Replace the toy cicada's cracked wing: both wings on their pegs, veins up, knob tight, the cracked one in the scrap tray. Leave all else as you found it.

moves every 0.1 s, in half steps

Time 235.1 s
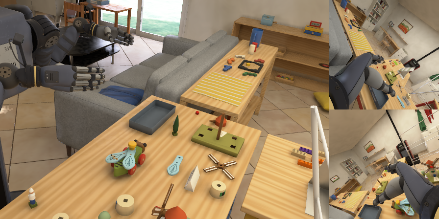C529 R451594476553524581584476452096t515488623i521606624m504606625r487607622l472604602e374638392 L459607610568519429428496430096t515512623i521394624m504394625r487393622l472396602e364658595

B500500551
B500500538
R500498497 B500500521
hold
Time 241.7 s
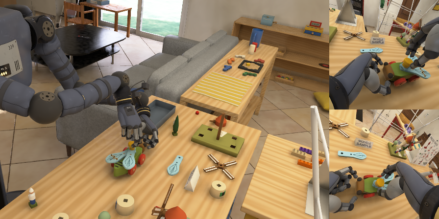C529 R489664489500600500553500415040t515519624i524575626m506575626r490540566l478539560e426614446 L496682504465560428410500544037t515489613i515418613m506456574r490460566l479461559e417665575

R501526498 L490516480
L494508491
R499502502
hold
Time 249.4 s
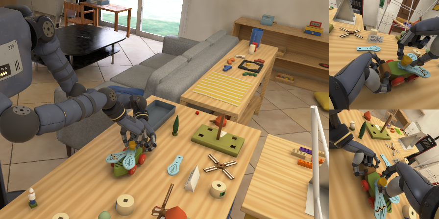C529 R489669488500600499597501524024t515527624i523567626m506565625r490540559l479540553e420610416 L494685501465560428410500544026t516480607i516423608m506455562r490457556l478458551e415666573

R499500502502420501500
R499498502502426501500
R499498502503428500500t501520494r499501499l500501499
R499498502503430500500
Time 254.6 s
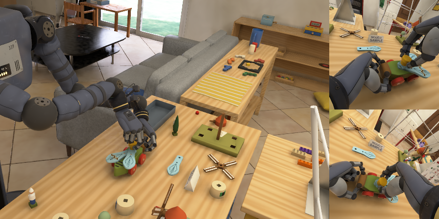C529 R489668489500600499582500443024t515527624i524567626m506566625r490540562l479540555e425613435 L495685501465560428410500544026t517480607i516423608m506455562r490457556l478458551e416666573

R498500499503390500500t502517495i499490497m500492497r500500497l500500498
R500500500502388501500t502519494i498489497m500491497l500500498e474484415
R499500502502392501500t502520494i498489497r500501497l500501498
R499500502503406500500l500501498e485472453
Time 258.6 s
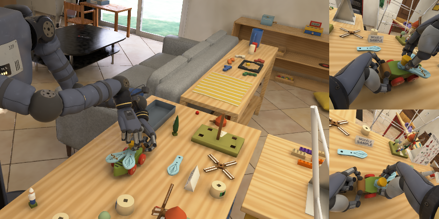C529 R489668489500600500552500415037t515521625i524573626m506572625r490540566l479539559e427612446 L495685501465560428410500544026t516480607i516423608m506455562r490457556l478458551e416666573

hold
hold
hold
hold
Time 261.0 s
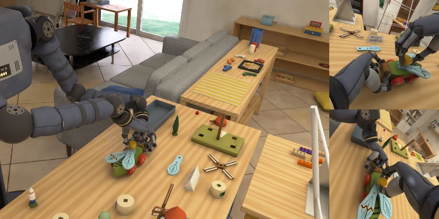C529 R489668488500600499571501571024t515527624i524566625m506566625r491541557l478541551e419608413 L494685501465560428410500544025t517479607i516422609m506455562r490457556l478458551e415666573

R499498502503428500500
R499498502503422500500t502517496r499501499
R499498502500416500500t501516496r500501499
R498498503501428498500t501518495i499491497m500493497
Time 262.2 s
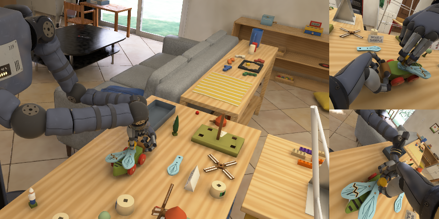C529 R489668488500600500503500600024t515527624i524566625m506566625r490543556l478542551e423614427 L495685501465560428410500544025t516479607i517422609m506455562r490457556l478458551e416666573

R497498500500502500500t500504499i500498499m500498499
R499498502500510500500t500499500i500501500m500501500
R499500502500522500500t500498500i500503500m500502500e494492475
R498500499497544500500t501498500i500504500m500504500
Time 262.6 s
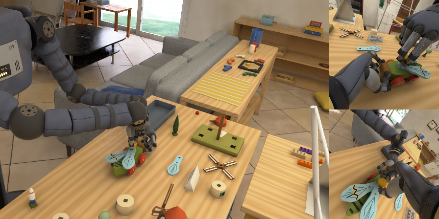C529 R489668489500600500512500599028t514524625i524567625m506567625r490543556l478542551e422613424 L495685501465560428410500544025t516479607i517422609m506455562r490457556l478458551e416666573

R498500499497566500500t501497500i500505500m500505500r500500501
R500500497500576500500t501496499i500505500m500505500r500498503l500499501
R498500499500576500500t500498499i499503500r500498506l501498505
R499500502500574500500r500499504l500498504e488496476
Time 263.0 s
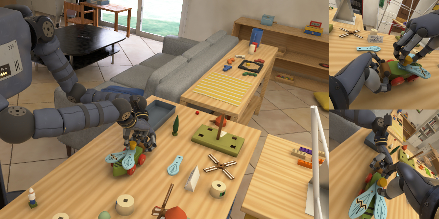C529 R489668488500600499560501580037t515520624i524572625m506572625r490541559l478541552e419609414 L494685501465560428410500544025t517479607i517422609m506455562r490457556l478458551e416666573

R499500502500576500500t500501500r500500503l501499506e486540495
R500500500500584500500r500500502l500499504e486566512
R502500497500594500500l501499504
R501500498499602502500r500500502l500500502
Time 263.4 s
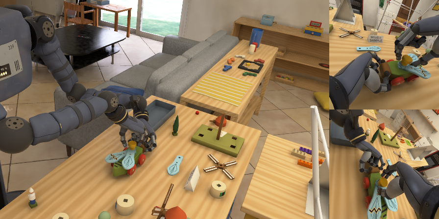C529 R489668488500600501595500531037t515521624i523573625m506573625r490541563l479539558e417618416 L494685501465560428410500544025t517479607i517422609m506455562r490457556l478458551e416666573

R502500501497608500500r500500502
R502500501497612500500r500500502
R500500500497612500500r500500502e531492594
R497502500498610503500e536462598
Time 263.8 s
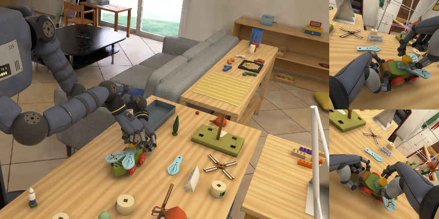C529 R489668489500600501588500452036t515521624i523573625m506573625r490541565l478539560e422621432 L495685501465560428410500544025t517479607i517422609m506455562r490457556l478458551e416666573

R498500499496606502500e530454599
R498498499497570500500
hold
R497500498499504502500
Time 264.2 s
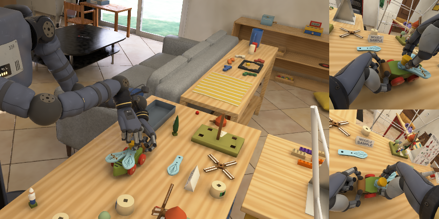C529 R489668489501600500553500415036t515521624i523573625m506573625r490541566l478539560e426615446 L495685501465560428410500544025t517479607i517422609m506455562r490457556l478458551e416666573

hold
R500500500
hold
hold
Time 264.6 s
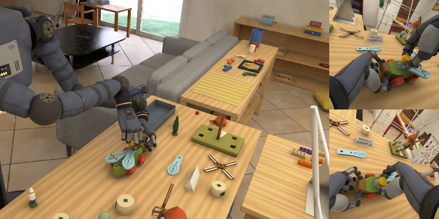C529 R489668489500600500553500415036t515521624i523573625m506573625r490541566l478539560e426615446 L495685501465560428410500544025t517479607i517422609m506455562r490457556l478458551e416666573

hold
hold
hold
hold
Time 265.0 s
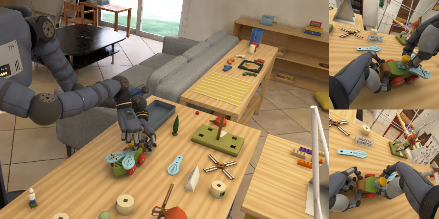C529 R489668488500600500553500415036t515521624i523573625m506573625r490541566l478539560e426615446 L494685501465560428410500544025t517479607i517422609m506455562r490457556l478458551e416666573

Rt500504500i500495500m500495500
R500498497
Rt500504500i500495500
Rt500503500i500495500m500495500
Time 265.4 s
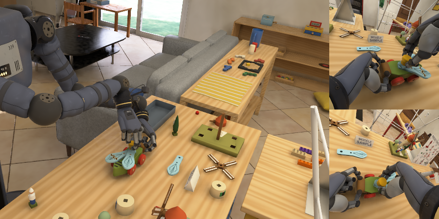C529 R489668488500600500553500415029t515524624i524569625m506568625r490541566l478539560e426615446 L495685501465560428410500544025t517479607i517422609m506455562r490457556l478458551e416666573

Rt500500501i500499500
R500500500500496500500t500498500m500495500
R499500502500492500500t501507499i500496499m500498499
R497500500500482500500t501515496i499493498m500496498r500500497l501500497
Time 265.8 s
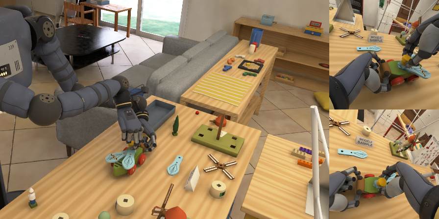C529 R489668488500600499555500417027t515524624i524567625m506565626r490541566l478539560e426615445 L495685501465560428410500544025t517479607i517422609m506455562r490457556l478458551e416666573

R500500500503446500500i499492498m500495497e497490442
R501500498503410500500i499491498m499492497r500500497
R500500497501392498500r500500497l501500498 Lt502484493i503520493
R498500499501390498500t501514497i499490498l501500498e477482405
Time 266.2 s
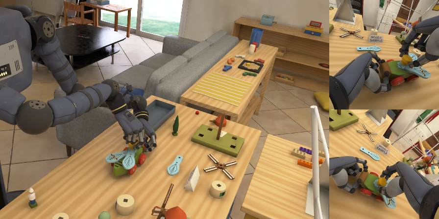C529 R489668488500600500592500461024t515526624i524566625m506565625r490540562l479539556e424613429 L495685501465560428410500544025t517479607i517422609m506455562r490457556l478458551e416666573

R499500502502390501500t501517495m500492497r500500497l500500498
R499500502502392501500t501519495i498489497m500491497r500500497l500500498
R499500502503404500500l500500498e484474452
R499500502503420500500r500501497l500501498
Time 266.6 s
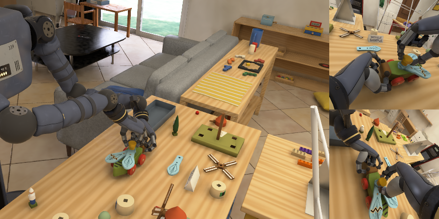C529 R489668488500600499593500537024t515527624i524566626m505565625r490540559l479539554e419608414 L494685501465560428410500544026t517479607i517422609m506455562r490457556l478458551e415666573

R499500502502426501500l500501498
R499500502502428501500t501515496i499490497m501493497
R500500500501430498500t501513497i499491498r499501499l500501499
R499500502501430498500m500494498l500501499
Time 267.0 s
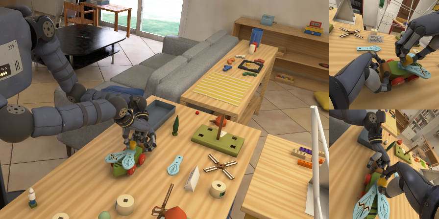C529 R489668488500600500561500579024t515526624i524566625m506565625r490541557l479541552e419609414 L494685501465560428410500544026t517479607i517422609m506455562r490457556l478458551e415666573

R497500500500424500500i499492498m500494498r499501499
R499500502500418500500r500502499
R499500502503426500500
R498500503503456500500
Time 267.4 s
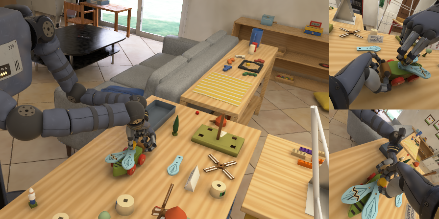C529 R489668488500600500515500599024t515526624i524565626m506565625r490543556l478541551e422613425 L494685501465560428410500544026t517479607i517422609m506455562r490457556l478458551e416666573

Rt501516495i498491497m500493497
Rt502518495i498490497m500492497
Rt502520494
hold
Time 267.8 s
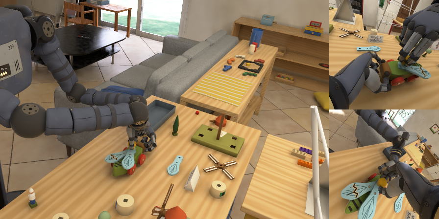C529 R489668488500600501503499600024t514526624i524565625m506565625r490543556l478541551e423613427 L494685501465560428410500544026t517479607i517422609m506455562r490457556l478458551e416666573

hold
hold
hold
Rt502512497i499494498m500495498
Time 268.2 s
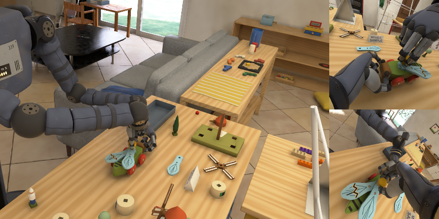C529 R489668488500600501503499600024t514526624i524565625m506565625r490543556l478541551e423613427 L494685501465560428410500544026t517479607i517422609m506455562r490457556l478458551e416666573

R498500499498504499500t500502500i500499500m500499500e500494493
R498500499498510499500t500499500i500501500m500501500e497494485
R498500499500522500500t500498500i500503500m500503500
R498500499500546500500t501497500i500504500m500504500
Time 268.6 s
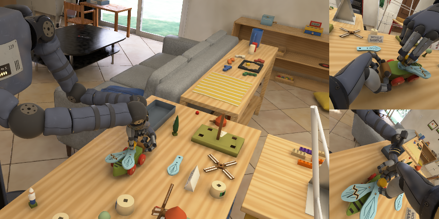C529 R489668488499600500511500599028t513524624i524566626m506567625r490543556l478541551e422613424 L495685501465560428410500544026t517479607i517422609m506455562r490457556l478458551e416666573

R501500498497568500500t501496500i500506500m500506500r500499501l500499501e481480443
R501498498498576499500t501497500r500499502l501498503
R500500500500574500500t501499500r500498506l501498505
R499500502500570500500r500499504e490498480
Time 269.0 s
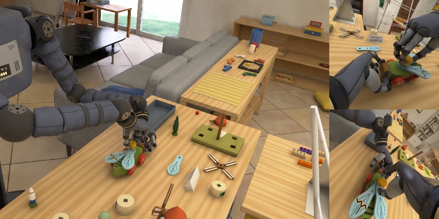C529 R489668488500600500560501580037t514521624i524572626m506572625r490542558l479540554e419607414 L494685501465560428410500544026t517479607i517422609m506455562r490457556l478458551e416666573

R499500502500572500500r500499507e489534494
R498502499500582500500r500499505l500500502e488560509
R501498498500590500500r500499503
R503498500500598500500r500500502l500500502
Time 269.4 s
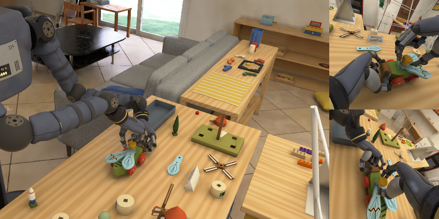C529 R489668488499600500594500533037t515521624i524572626m506572625r490540565l479539557e417616415 L494685501465560428410500544026t517479607i517422609m506455562r490457556l478458551e416666573

R502500501497606500500r500500501
R500502500497610500500l500500502
R500500500497610500500e528502592
R497500500499610502500e532482600
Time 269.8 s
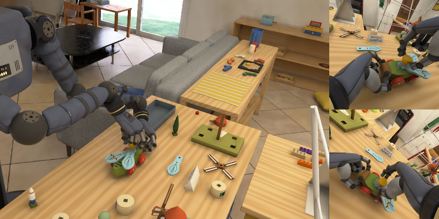C529 R489668488500600501594500465037t515521624i524572626m506572625r490540566l478539559e422619430 L495685501465560428410500544026t517479607i517422609m506455562r490457556l478458551e416666573

R499498502496610502500e529468607
R497500500496578502500e519472580
R497498500497534500500
hold
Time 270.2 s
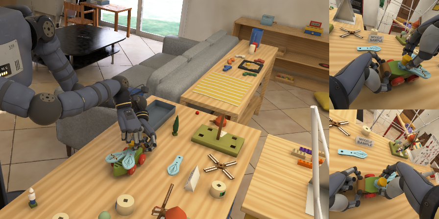C529 R489668488501600500553500415037t515521624i524572626m506572625r490540566l478539559e426615446 L495685501465560428410500544026t517479607i517422609m506455562r490457556l478458551e416666573

hold
hold
hold
hold
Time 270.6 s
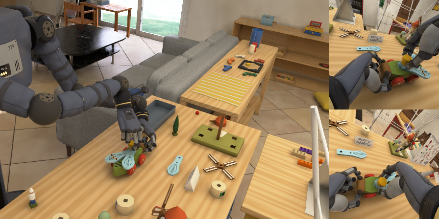C529 R489668488500600500553500415037t515521624i524572626m506572625r490540566l478539559e426615446 L495685501465560428410500544026t517479607i517422609m506455562r490457556l478458551e416666573

hold
Rt500502500i500498500m500498500
Rt500505500i500494500m500495500
hold
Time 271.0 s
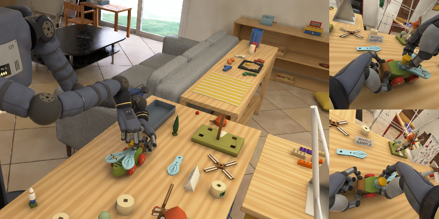C529 R489668488500600500553500415033t515523624i524570626m506570625r490540566l478539559e426615446 L495685501465560428410500544026t517479607i517422609m506455562r490457556l478458551e416666573

R500500500502498501500t500504500i500494500m500495500
Rt500504500i500499500m500495500
R500500500500496500500t500499500m500495500
R500500500500492500500t500505499i499496499m500499499
